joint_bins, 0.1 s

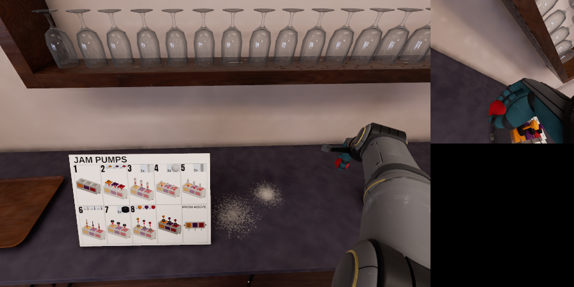R joints 39 -9 4 112 4 31 -4, 428 -232 256, 13 -8 -99, 83 -54 16, 27, tips 13 18 104, 18 57 105, 3 58 105. Torso joints 578. Base. Camera 25 155 662, 78 -3 -63, -4 -100 0

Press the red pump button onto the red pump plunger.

128 128 128 128 128 128 127 40 128 128 128 128 128 128 128 128 128 128 128 128 128
